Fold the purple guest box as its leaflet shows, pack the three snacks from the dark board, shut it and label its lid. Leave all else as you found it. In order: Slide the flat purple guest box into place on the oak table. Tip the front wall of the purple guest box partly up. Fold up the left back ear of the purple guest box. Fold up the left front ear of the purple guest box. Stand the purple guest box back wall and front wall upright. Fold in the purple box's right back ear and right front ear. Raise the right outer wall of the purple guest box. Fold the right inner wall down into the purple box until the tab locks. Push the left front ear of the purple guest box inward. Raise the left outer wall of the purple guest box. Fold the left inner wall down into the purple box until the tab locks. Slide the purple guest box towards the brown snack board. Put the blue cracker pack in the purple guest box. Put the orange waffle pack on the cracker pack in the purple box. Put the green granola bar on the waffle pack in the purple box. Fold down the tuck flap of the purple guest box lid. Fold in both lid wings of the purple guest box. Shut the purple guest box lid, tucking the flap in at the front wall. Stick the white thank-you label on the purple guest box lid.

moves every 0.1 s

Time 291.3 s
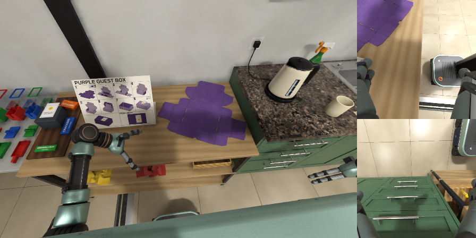C554 R669676299500600500401500488126t500398626i512601630m488601630e632560255 L453662326564576511512504401126t500589636i512412638m488412638e420629241 E493554

B490451492
B492457492
B493463493
B494469494
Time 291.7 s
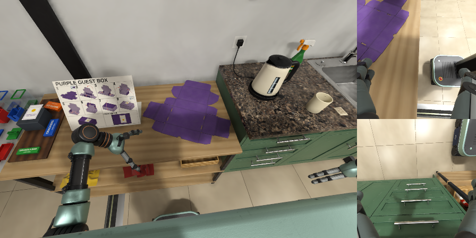C554 R669676299500600500401499488126t500398626i512601630m488601630e633560254 L453662326563577511512504401126t500589636i512412638m488412638e421629241 E493554

B496476496
B497484497
B499492499
hold
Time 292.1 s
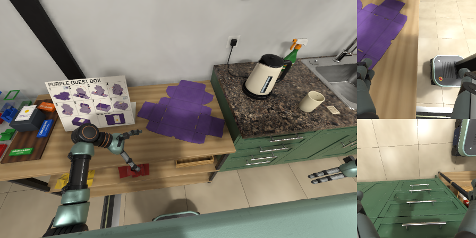C554 R669676299500600500401500488126t500398626i512601630m488601630e635560254 L453662326563577511512504401126t500589636i512412638m488412638e423629241 E493554

hold
hold
hold
hold
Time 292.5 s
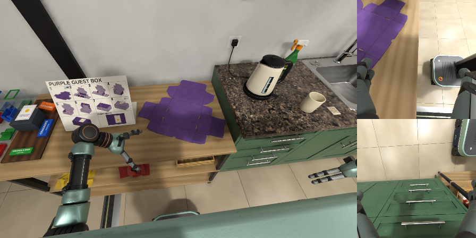C554 R670675298500600500401500488126t500398626i512601630m488601630e637560254 L454662326564576511512504401126t500589636i512412638m488412638e425629241 E493554

hold
hold
hold
hold
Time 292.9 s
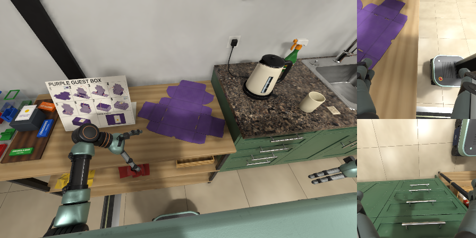C554 R670676298500600500401500488126t500398626i512601630m488601630e636560254 L453662326564576511512504401126t500589636i512412638m488412638e424629241 E493554

R499501499e500503500 L499502499
R499508498e500510500 L500508499e501509500
R500516498e500521496 L500516499e501517500
R500522499e499534489 L500523499e501520500
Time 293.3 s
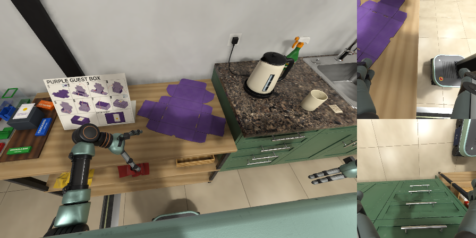C554 R670676298500600500401500488126t500398626i512601630m488601630e636559253 L454662326564576511512504401126t500589636i512412638m488412638e425627241 E493554

R499525499e498539487 L499525499e501522500
R499521500e499530494 L499522499e500520500
R499519499e500523498 L499520499e500520500
R499517499e501516503 L499518499e500521500
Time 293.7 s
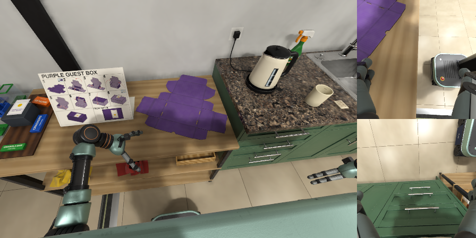C554 R670677298500600500401500488126t500398626i512601630m488601630e635564250 L454663326564576511512504401126t500589636i512412638m488412638e425628241 E493554

R499511499e502497516 L499511499e499519501
hold
hold
hold
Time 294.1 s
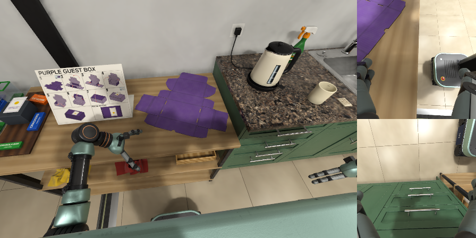C554 R670676298500600500401500488126t500398626i512601630m488601630e636560254 L454661325564576511512504401126t500589636i512412638m488412638e424629241 E493554

hold
hold
R484504504499503500500t500507506i500492505m500492505
R468510510499507501500t500512510i500487508m500487508
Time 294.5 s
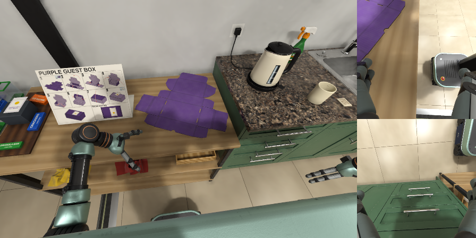C554 R665677300499600499400499491126t500401628i512597632m488597632e636561253 L453662325564576511512504401126t500589636i512412638m488412638e424629241 E493554

R456514514499509501500t500512510
R451514514498510501500t500505504i500496503m500496503
R446513514498512501500t500503502i500498502m500498502
R444511513498513501500t500507504i500494503m500494503
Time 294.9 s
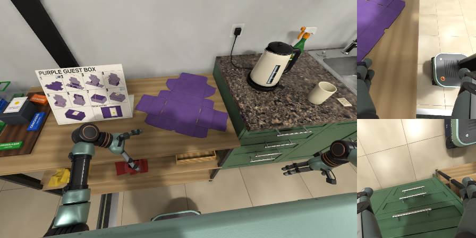C554 R644684306497600496400498508126t500410635i512589637m488589637e633576246 L454662326564576511512504401126t500589636i512412638m488412638e424629241 E493554

R443507510498514502500t500515508i500487506m500487506
R441504508498516503500t500500501i500499500m500499500
R442500506498517504500i500504498m500504498
R441497505498518505500t500493496
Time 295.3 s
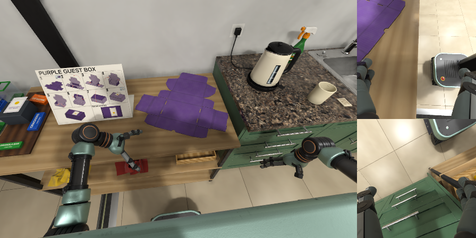C554 R618685310492600494405494531126t500413638i512586639m488586639e627589243 L454662326564576511512504401126t500589636i512412638m488412638e425629241 E493554

R442494504498518505500
R441491504497519506500
R443487505497520507500
R445485506497520507500
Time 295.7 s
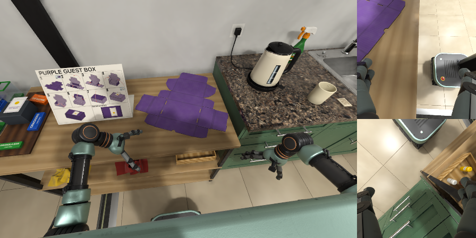C554 R596682312483598494417489554126t500411637i512588638m488588638e621599241 L454662326564576511512504401126t500589636i512412638m488412638e425629241 E493554

R445484509497521508500
R446483512497521508500
R447482517497521509500
R450483521497521509500
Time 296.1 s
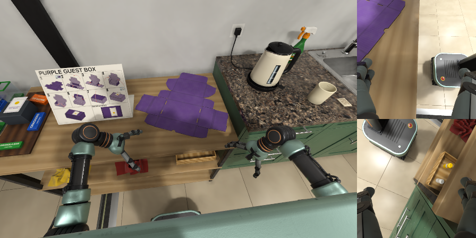C554 R570674319468595498443483580126t500411637i512588638m488588638e610611243 L454662326564576511512504401126t500589636i512412638m488412638e425629241 E493554

R452484526496521509500
R453485531496521510500
R456487535496520509500
R458488538497519509500
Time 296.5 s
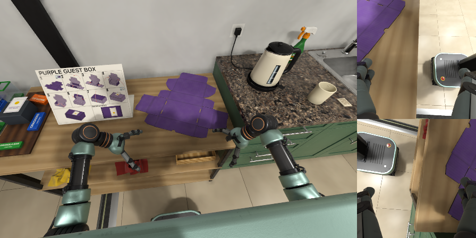C554 R549668334456590504473483595126t500411637i512588638m488588638e592622252 L454662325564576511512504401126t500589636i512412638m488412638e425629241 E493554

R461490540497518509500
R463492543497517508500
R465494546497516508500
R467496547497515508500
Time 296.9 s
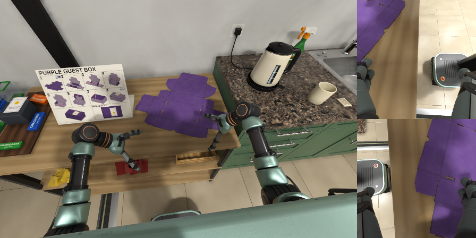C554 R533665353447584511500486599126t500411637i512588638m488588638e575626266 L454662325564576511512504401126t500589636i512412638m488412638e425629241 E493554

R469498548497515507500
R471498548497514507500
R474499546497512506500
R477500543498511505500
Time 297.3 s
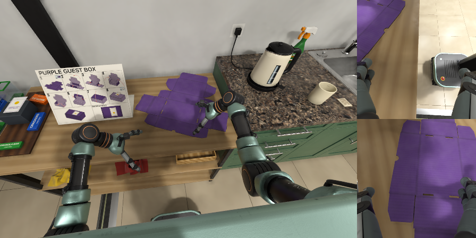C554 R521665374441579518520493598126t500411637i512588638m488588638e563621282 L454662325564576511512504401126t500589636i512412638m488412638e425629240 E493554

R480501538498510505500
R485501530499508504500
R492499517
hold
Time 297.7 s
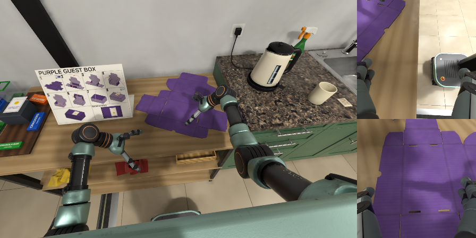C554 R515665385440577521529496596126t500411637i512588638m488588638e557614293 L454662325564576511512504401126t500589636i512412638m488412638e425629240 E493554

hold
hold
hold
hold
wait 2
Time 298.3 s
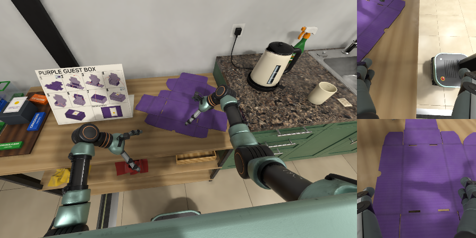C554 R515665385440577522529495596126t500411637i512588638m488588638e557614293 L454662325564576511512504401126t500589636i512412638m488412638e425629240 E493554

hold
R501510499
R502521500
R501524500
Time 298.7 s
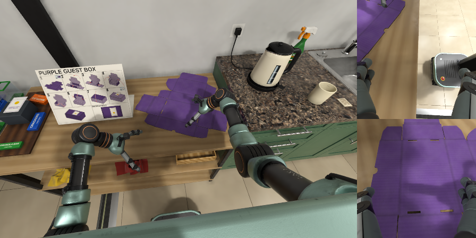C554 R516671386440577522529496596126t500411637i512588638m488588638e557614294 L454662325564576511512504401126t500589636i512412638m488412638e425629240 E493554

R500518499
R500510498
R500501499500501500500
hold
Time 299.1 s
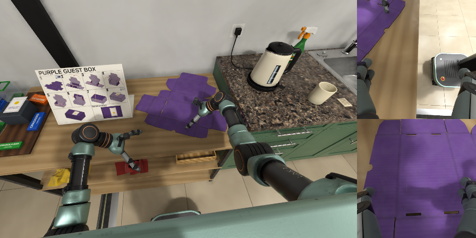C554 R516675386440577522530496595126t500411637i512588638m488588638e557613295 L454662325564576511512504401126t500589636i512412638m488412638e425629240 E493554

R500499499500500500500
hold
hold
hold
R501500499
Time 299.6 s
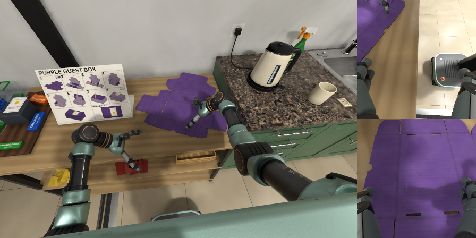C554 R515675386440577522529496596126t500411637i512588638m488588638e557613295 L454662325564576511512504401126t500589636i512412638m488412638e425629240 E493554

R500503499
R500504499
R500504499
R500505498
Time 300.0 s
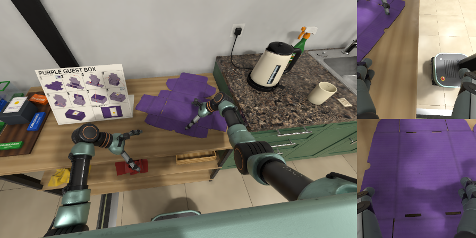C554 R516677386440577522529496596126t500411637i512588638m488588638e556612296 L454662325564576511512504401126t500589636i512412638m488412638e425629240 E493554

R500504498
R500504498
R500504499
R500505499
